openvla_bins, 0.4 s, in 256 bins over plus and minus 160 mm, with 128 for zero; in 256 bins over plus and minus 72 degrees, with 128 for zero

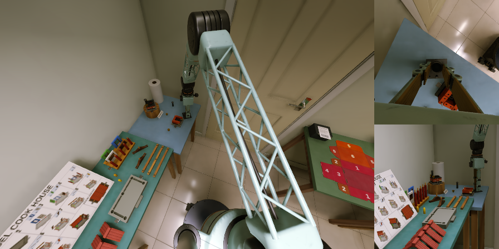R 5 -103 1183, 1 58 82, 9 81 -57, 41. Camera 944, 0 -57 -82

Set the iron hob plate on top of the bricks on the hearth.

126 116 107 128 129 129 49
